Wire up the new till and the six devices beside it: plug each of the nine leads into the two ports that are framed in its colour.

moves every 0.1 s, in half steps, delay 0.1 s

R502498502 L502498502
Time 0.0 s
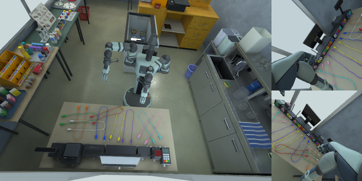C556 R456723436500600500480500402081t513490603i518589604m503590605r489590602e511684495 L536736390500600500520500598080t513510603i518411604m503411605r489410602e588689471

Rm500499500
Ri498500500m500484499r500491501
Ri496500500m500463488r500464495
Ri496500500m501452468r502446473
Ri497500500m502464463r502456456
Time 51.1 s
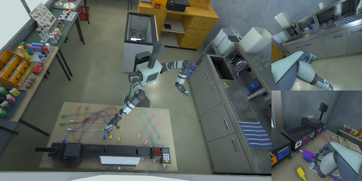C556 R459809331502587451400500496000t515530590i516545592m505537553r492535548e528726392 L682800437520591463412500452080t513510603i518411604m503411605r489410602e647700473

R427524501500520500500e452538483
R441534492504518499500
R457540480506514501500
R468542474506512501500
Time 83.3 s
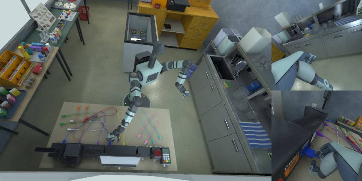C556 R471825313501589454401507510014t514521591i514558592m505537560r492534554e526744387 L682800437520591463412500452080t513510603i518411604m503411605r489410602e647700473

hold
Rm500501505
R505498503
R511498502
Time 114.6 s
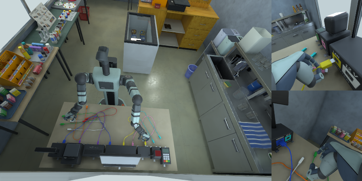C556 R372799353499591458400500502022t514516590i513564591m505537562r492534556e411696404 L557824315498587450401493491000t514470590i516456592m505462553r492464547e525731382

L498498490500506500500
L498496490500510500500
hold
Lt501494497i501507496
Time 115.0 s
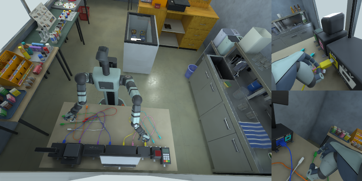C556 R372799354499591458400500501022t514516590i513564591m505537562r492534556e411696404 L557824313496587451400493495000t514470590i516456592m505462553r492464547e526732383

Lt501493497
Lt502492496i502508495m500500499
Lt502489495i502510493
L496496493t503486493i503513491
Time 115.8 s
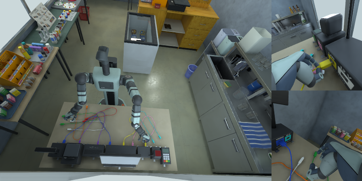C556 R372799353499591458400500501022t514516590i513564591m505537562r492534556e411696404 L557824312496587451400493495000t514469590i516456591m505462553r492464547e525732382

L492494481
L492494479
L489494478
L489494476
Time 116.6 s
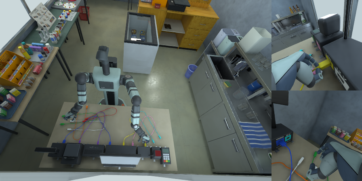C556 R372798354499591458400500501022t514516590i513564591m505537562r492534556e411697404 L557825310496588452400493494000t512469589i516456591m505462553r492464547e524735381

hold
L496494491
L500496500
L500498502t503492496i502508495m500500502r500500501
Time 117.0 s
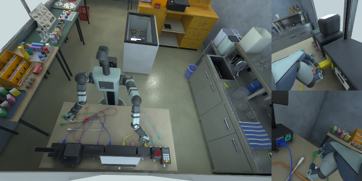C556 R372799353499591458400500502022t514516590i513564591m505537562r492534556e411697404 L557825310496587451400493495000t513469589i516456591m505462553r492464547e525734381

Lt502500499i500498499m500501506r500501504
L498496498t502505501i499491500m500500506
Lt502506501i499490500m500501507r500502506
Lt502506501i499491500r500501505
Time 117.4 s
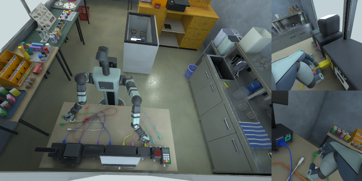C556 R372799353499591458400500502022t514516590i513564591m505537562r492534556e411696404 L557824310496587451400493496003t514472589i515449591m506463559r492466552e525733382

Li499496501
Lt502504502i500500501m500500502
R496500503t500502500i500498500 L496496501
R492500510500506500500t501505500i501495500 L496490503i500501500
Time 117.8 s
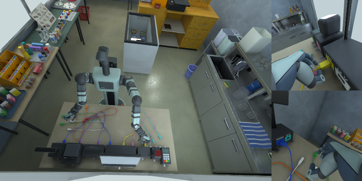C556 R372799353499591458400500501022t514516590i513563591m505537562r492534556e411696404 L557824310496587451400493495008t514476590i515446592m506464562r492466555e525733382

R484502522500512500500 L497482507
R471504539498522500500i500495500 L498468519t500499500
R458504554498532500500t500502500i500495500 L498454529t499498499
R446504566498542500500 L491444545
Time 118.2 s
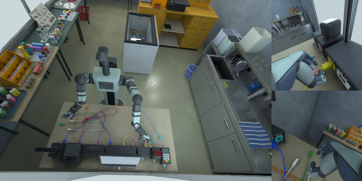C556 R366800361492590458402500518014t514521591i514557591m505537562r492534556e410697404 L557818313496587451400493496009t515476591i515446592m506464563r492466555e526726385

R440508574498548500500t500502500 L481442557502502500500t499501500i500498500
R438510576500548500500t500503500 L466448564504502497500t499505500i499494500
R438508574500548500500t500500499i500498499 L453460569504502497500t499509500i499491499
R438508574498550502500t500504498i501493498m500500498r500500498 L441470571503502495500i499493500
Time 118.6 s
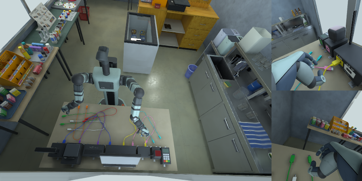C556 R354801375479590462412500548010t514523591i514555591m505537562r492534556e406697402 L551808325496588452400494497013t514478591i514442592m506464563r492466555e527715391

R438508576498548502500t500501500i500500501m500499500r499500500 L436476575505502495500
R438508576500548502500t500504499i500497499r500500499 L434478575505502497500
R438506574500548502500t500499501i499504501m500500501r500500501 L435478573505502497500
R438506574498550502500 L440480567505504495500
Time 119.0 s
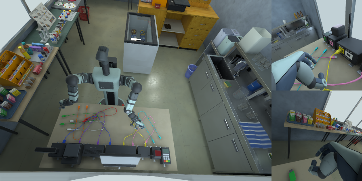C556 R340803392465589472436500577006t514526590i515552591m505536562r491534555e396699400 L537803341498589455400497498021t514484591i513437592m506464563r492466555e521705396

R438508574498550502500 L451484557505502495500
R438508574500548502500 L463490540
R439506572500546502500 L478494523502502500500
R446506566500544502500 L492496512
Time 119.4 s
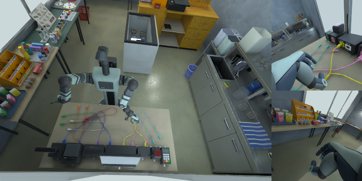C556 R323805410455589488473500596009t514524590i514555591m505537562r492534556e378702400 L527800352500590457400500500021t514485591i513437592m506464563r492466555e512699400

R456504556498536502500
R470502541498526502500
R483500524500516500500
R492500512500508500500
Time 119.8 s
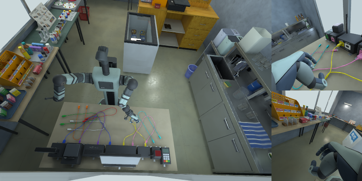C556 R316806420453588497494500600009t514524590i514555591m505537562r492534556e369704402 L527799353500590457400500500021t514485591i513437592m506464563r492466555e512699400

hold
L500500502
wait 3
L503500504
L505502503
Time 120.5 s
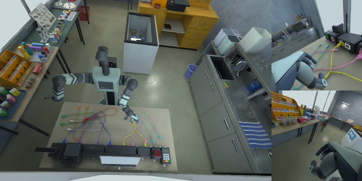C556 R315806420453588498495500600009t514524590i514555591m505537562r492534556e369704402 L527800353500591458400500500021t514485591i513437592m506464563r492466555e512699400

hold
hold
hold
B500503503
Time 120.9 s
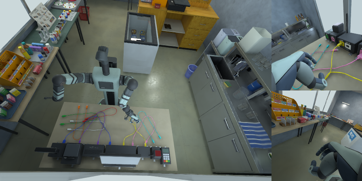C556 R315806420453588498495500600009t514524590i514555591m505537562r492534556e369704402 L527800353500591458400500500021t514485591i513437592m506464563r492466555e512699400

B499512514
R504496501 B498524528
B497536543
B496545554
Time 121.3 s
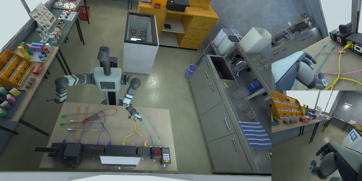C556 R328807410454589494487500599009t514524590i514555591m505537562r492534556e385704397 L545800360504591458400500492021t514485591i513437592m506464563r492466555e528699406

B495553563
B494557568
L496496503500500500500 B493558570
B493557569
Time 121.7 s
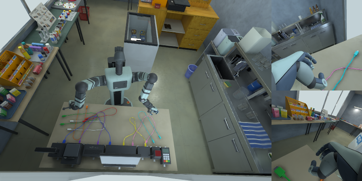C556 R369806390456588485467500594009t514524590i514555591m505537562r492534556e425704388 L591800385512591459404500472021t514485591i513437592m506464563r492466555e563699427

B494553565
B495547557
B496538546
B497528534
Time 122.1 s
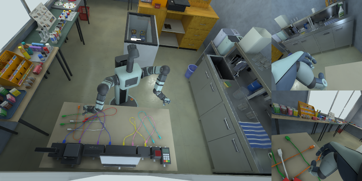C556 R402806381459588477452500588009t514524590i514555591m505537562r492534556e454704387 L622800412518591462410499457021t514485591i513437592m506464563r492466555e585699445

B499516520
hold
hold
hold
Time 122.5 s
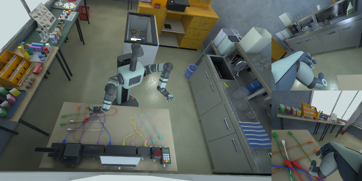C556 R412806378460588475448500585009t514524590i514555591m505537562r492534556e467705388 L629800421520591463412500452021t514485591i513437592m506464563r492466555e594699455

hold
hold
hold
hold
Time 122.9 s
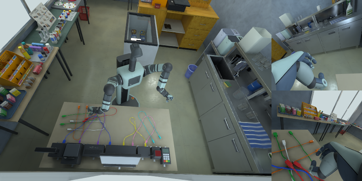C556 R412806378460588475448500585009t514524590i514555591m505537562r492534556e467704388 L630800421520591463412500452021t514485591i513437592m506464563r492466555e594699455

hold
R496510499497500496500t500501500i500499500
R494524499493500495500
R487542497488498492500t501506498i501495498m500500499r500500498
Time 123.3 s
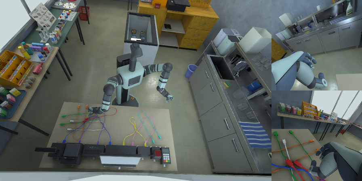C556 R411809378462588473448503585009t514524590i515555591m505537562r492534556e465705387 L629800421520591463412500452021t514485591i513437592m506464563r492466555e594699455

R482556493485498487500t500501500i500499500m500500501r500500499
R480564494483498485500t501504498i501495498m500500499
R480568494483498485500t500498501i500501501m500500501r500500501
R484558493485500489500t500501500i500498500
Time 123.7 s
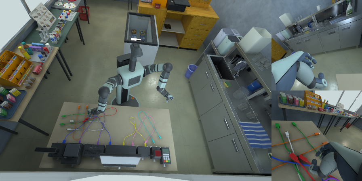C556 R407823375472588462448519583003t515528589i515551590m505537562r492534555e454712384 L629800421520591463412500452021t514485591i513437592m506464563r492466555e594699455

R489546496491500494500t499498501i499502501
R496530499495498497500
R498514502t500499501
R500504502
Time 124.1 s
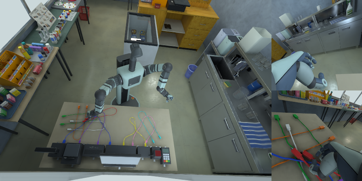C556 R405830374475587458448524582006t514526590i515553591m505537563r492534555e449718382 L629800421520591463412500452021t514485591i513437592m506464563r492466555e594699455

hold
hold
R498502502
R496506503
R498510502
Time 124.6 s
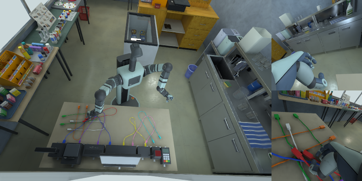C556 R405831374475587458448524582006t515526591i515553591m505537563r492534555e449719381 L629800421520591463412500452021t514485591i513437592m506464563r492466555e594699455

R500512502
R500508502
R502510500
R502510500i500502502
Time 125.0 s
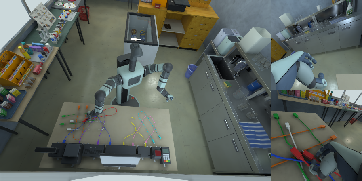C556 R405833374474587459448523582005t515526591i515551590m505537563r492534555e449721380 L630800421520591463412500452021t514485591i513437592m506464563r492466555e594699455

hold
Ri499503503
hold
Ri498504503
R502506498
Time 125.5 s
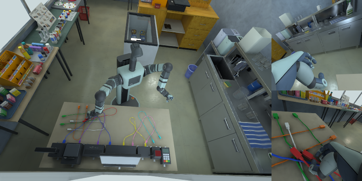C556 R405833375474587459448523582005t515526591i516551591m505537563r492534555e449721380 L630800421520591463412500452021t514485591i513437592m506464563r492466555e594699455

R502504498t500502500i499501502
Rt500505500i500496501
hold
Rt500505500i501496501
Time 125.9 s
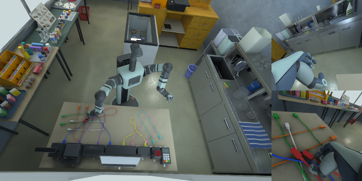C556 R405833375474587459448523582002t515529591i515549591m505537563r492534555e449720381 L630800421520591463412500452021t514485591i513437592m506464563r492466555e594699455

Rt500499499i501495500
Rt500498500
Rt500502498i500497498m500500499
Rt501508496i501495496m500500497r500500498
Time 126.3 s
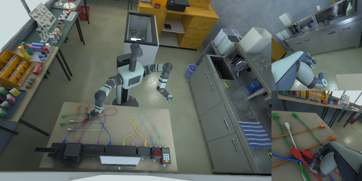C556 R405833375474587459448523582000t515529591i516545592m505537563r492534555e448721381 L630800421520591463412500452021t514485591i513437592m506464563r492466555e594699455

R502502500t501512495i501492495
R502494500m500500497r500500497
R500486500m500500497
R500472502t501507496i498494497r500500498
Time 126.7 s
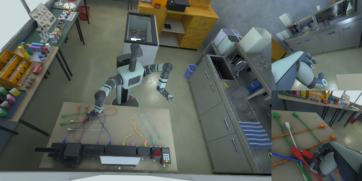C556 R405833374475587459448524582000t514531591i519545591m505537560r492534553e448720381 L629800421520591463412500452021t514485591i513437592m506464563r492466555e594699455

R501462504t501504498i497497499m500500497r500500498
R501466504r500500498
R500476502t502505498i500496498m500500497r500500498
R500488502r500500498
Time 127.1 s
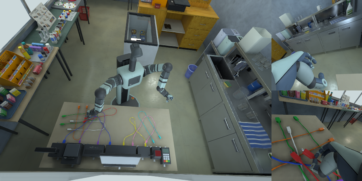C556 R405826374475587458448524582000t513531591i516545592m505537556r492534550e450713384 L629800421520591463412500452021t514485591i513437592m506464563r492466555e594699455

L500500502
hold
R500498502m500501499r500501499
R502496502500500502500
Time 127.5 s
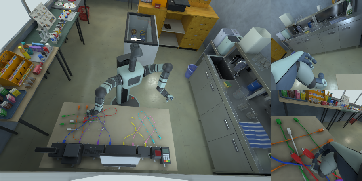C556 R405825374475587458448524582000t514531591i516545592m506537554r492534549e450713385 L629800421520591463412500452021t514485591i513437592m506464563r492466555e594699455

R506488499503498504500
R513476495507496505500
R526456488512494510500
R538440484515490513500
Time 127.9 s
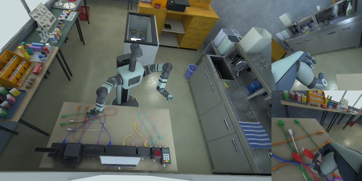C556 R408820373472588462445517581000t514531591i516545592m506538553r492535548e456710385 L629800421520591463412500452021t514485591i513437592m506464563r492466555e594699455

R550438477517484515500
R562444473515478515500
R573460467511474512500
R580478463506472507500
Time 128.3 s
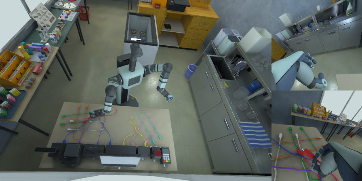C556 R421808366468589467431502573000t514531591i516545592m506538553r492535548e474705387 L630800421520591463412500452021t514485591i513437592m506464563r492466555e594699455

R586494460501468504500
R590502459498466500500
R592504459498466500500
R592504459498466500500
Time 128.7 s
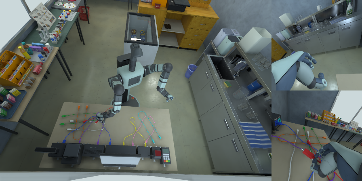C556 R441808357475588460415500553000t514531591i516545592m506538553r492535548e489706390 L630800421520591463412500452021t514485591i513437592m506464563r492466555e594699455

R591506457498466500500
R591504457498466500500
R591504457498466500500
R591504457498466498500
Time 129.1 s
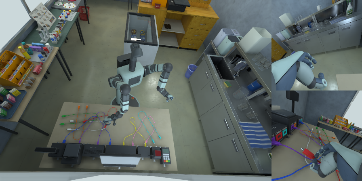C556 R462809347486587454404500529000t514531591i516545592m506538553r492535548e501709394 L630800421520591463412500452021t514485591i513437592m506464563r492466555e594699455

R587508457500468498500
R581512459502472500500
R569520459508480498500
R557530460516488499500
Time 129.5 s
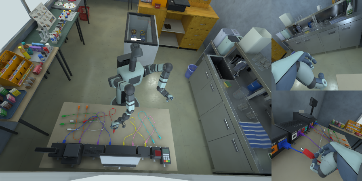C556 R481812337496589454400500509000t514531591i516545592m506538553r492535548e508714395 L630800421520591463412500452021t514485591i513437592m506464563r492466555e594699455

R541538461524496499500
R529544463526502499500
R518538470522504497500t502506497i501495497r500501499
R509526476514504497500t502507496i501494496
